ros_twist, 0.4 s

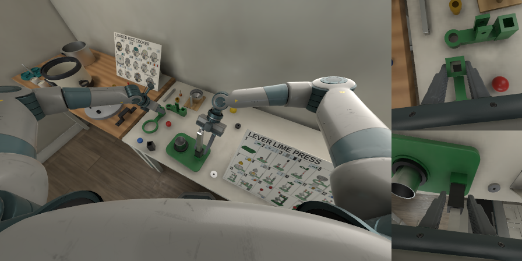R 398 -11 99, -49 29 -82, -51 -86 0, 45. L 678 257 52, 40 -21 -89, -47 -88 0, 36. Base. Camera 127 5 704, 53 2 -85, 4 -100 0

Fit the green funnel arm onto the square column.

right_twist: {linear: {x: 0.164, y: -0.059, z: 0.051}, angular: {x: -0.10, y: -0.16, z: -0.26}}
right_gripper: {position: 0.045}
left_twist: {linear: {x: -0.106, y: -0.099, z: 0.161}, angular: {x: 0.00, y: -0.01, z: -0.60}}
left_gripper: {position: 0.000}
cmd_vel: {linear: {x: 0.000, y: 0.000}, angular: {z: 0.000}}
